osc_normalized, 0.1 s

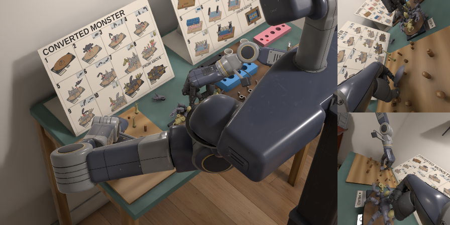R 445 -86 88, 12 32 -94, 48 81 34, 0, tips 21 44 80, 18 46 124, 6 44 75, -10 40 66, -22 39 60. L 505 172 32, 17 9 -98, -53 84 -1, 10, tips 15 -29 125, 15 -65 125, 7 -43 74, -10 -40 66, -21 -39 59. Base. Camera -402 787 1345, 50 -46 -73, -66 -75 1

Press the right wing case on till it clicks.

[0.000, 0.004, -0.019, 0.000, 0.000, 0.000, 1.00, 0.000, 0.000, 0.000, 0.000, 0.000, 0.000, 0.000, 0.000, 0.000, 0.000, 0.000, 0.000, 0.000, 0.000, 0.000, -0.002, -0.001, 0.001, 0.000, 0.000, 0.000, 0.78, 0.000, 0.000, 0.000, 0.000, 0.000, 0.000, 0.000, 0.000, 0.000, 0.000, 0.000, 0.000, 0.000, 0.000, 0.000, 0.000, 0.000, 0.000]
